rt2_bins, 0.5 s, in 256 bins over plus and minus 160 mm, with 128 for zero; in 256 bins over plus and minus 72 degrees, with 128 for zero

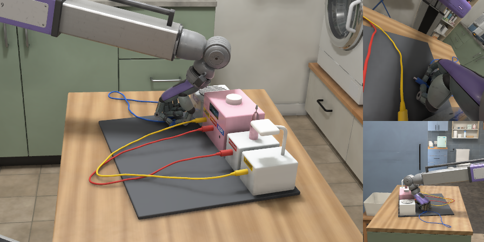R 672 -126 6, 4 -14 -99, -90 43 -10, 0, tips 18 37 103, 21 57 103, 7 33 81, -8 30 74, -17 31 64. Base. Camera 541 -1441 675, 10 89 -44, 99 -9 4

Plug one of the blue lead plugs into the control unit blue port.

0 118 117 157 124 118 120 255 128 129 128 128 128 128 128 127 123 128 127 124 129 128 124 128 128 128
